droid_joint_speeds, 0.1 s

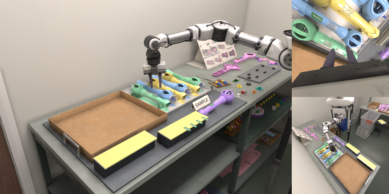R joints 24 103 -104 65 -71 89 114, 858 78 116, -9 -3 -100, -96 -25 10, 34. Torso joints 669. Base. Camera 579 1234 663, 25 -85 -46, -96 -28 0

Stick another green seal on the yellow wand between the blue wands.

[-0.16, 0.06, 0.09, 0.59, -0.08, 0.11, -0.89, 0.69, 0.000, 0.000, 0.000, 0.00]
